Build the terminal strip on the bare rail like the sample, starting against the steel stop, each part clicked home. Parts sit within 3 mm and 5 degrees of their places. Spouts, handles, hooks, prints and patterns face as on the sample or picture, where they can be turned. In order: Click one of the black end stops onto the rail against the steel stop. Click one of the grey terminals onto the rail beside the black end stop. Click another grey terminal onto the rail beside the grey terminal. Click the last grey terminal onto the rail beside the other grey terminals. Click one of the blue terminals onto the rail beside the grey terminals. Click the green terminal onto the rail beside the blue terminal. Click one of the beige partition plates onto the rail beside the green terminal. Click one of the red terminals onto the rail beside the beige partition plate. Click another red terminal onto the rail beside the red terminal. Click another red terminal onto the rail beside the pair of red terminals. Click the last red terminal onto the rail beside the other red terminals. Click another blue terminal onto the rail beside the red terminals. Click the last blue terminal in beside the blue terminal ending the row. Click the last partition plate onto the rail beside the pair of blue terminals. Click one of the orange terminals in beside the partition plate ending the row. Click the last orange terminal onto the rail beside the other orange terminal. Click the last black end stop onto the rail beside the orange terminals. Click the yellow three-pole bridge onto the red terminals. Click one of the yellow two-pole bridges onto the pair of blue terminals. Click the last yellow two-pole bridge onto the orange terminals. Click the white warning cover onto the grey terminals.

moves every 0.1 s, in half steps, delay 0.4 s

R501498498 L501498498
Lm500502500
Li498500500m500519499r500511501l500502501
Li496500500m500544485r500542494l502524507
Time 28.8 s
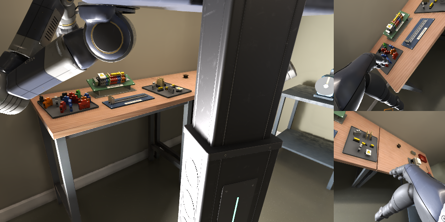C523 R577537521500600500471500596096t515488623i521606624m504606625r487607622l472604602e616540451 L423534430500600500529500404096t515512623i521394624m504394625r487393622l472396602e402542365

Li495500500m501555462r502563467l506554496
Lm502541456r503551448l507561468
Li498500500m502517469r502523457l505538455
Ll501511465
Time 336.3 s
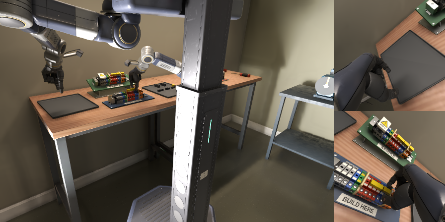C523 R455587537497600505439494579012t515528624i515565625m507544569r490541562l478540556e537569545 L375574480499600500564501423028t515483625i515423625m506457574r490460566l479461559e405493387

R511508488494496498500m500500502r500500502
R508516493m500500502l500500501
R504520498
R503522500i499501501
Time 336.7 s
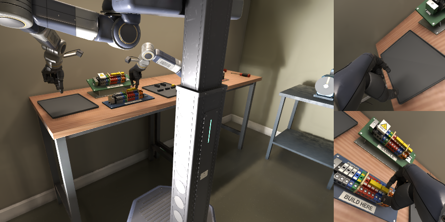C523 R456583535498600503437497578012t515528624i515565625m506544572r490541564l478540558e535568546 L375574480500600500564501423028t515483625i515423625m506457574r490460566l479461559e405493387

R503530500
R504534501i499503502
R506538499
R505538496i499506502
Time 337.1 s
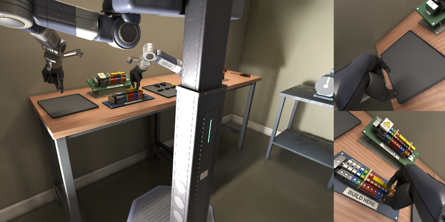C523 R457584533498600501436498577011t515528624i516564624m506543574r490541566l479540559e538569545 L375574480499600500564501423028t515483625i515423625m506457574r490460566l479461559e405493387

Ri499508503
R506526495i499509503
R508514493i498510504
R506502495i498510503 L500498503
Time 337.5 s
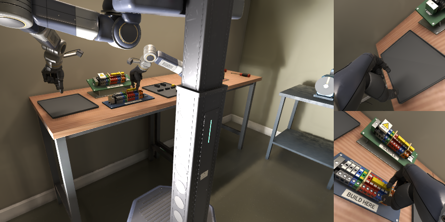C523 R457585534495600502436495577010t515528624i516561624m506543574r490541566l479540559e539569544 L376574479499600500564501423028t515483625i515423625m506457574r490460566l479461559e404493388

R504494498i498510502
R497492510i499508501
R490492517i500501500
R491500516502500501500i501495499e497490510
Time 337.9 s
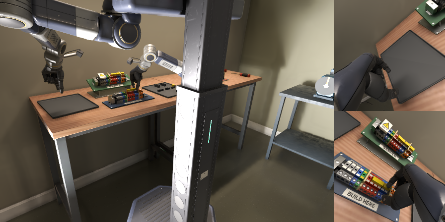C523 R457585534497600502436496577011t515528624i515563625m506544574r490541566l479540559e539570544 L375574480499600500564501423028t515483625i515423625m506457574r490460566l479461559e404493388

R493512510505498504500i501494498
R498518506
R502516501502500501500
R503510500
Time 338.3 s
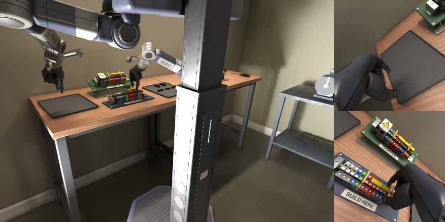C523 R456583535499600500436499577015t515528624i514572627m506544574r490541566l479540559e536568546 L375574480500600500564500423028t515483625i515423625m506457574r490460566l479461559e405493388

hold
hold
Rt500504500i500497500
Rt500505500i500496500
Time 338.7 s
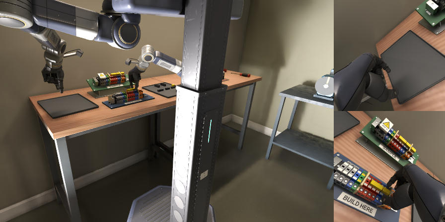C523 R455586537498600503436497576013t515527624i515566625m506544574r490541566l479540559e538569546 L375574480499600500564501423028t515483625i515423625m506457574r490460566l479461559e405493387

hold
Rt500505500i500496500
Rt500504500i500496500
Rt500501500i500498500
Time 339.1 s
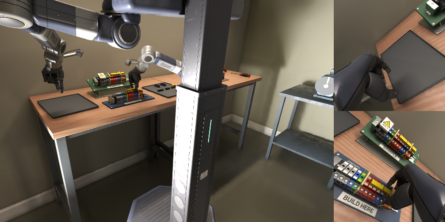C523 R455587537498600503436497576010t515529624i515565625m506544574r490541566l479540559e538569545 L375574480499600500564501423028t515483625i515423625m506457574r490460566l479461559e405493387

Rt501504499i501496499m500500499
Rt501511497i502491497m500500497r500500497l500500498
Rt502517494i503485494
Rm500500497l501500497
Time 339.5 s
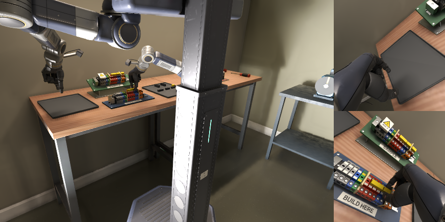C523 R455587537498600503436497576003t515534625i516560625m506544574r490541566l479540559e538569545 L375574480499600500564501423028t515483625i515423625m506457574r490460566l479461559e405493387

Rt501516494i502485495m500500497r500500497
Rm500500497l501501498
R501496498m500500497r499500497l500500498
Rm500500497r499500497l500500498
R503496500
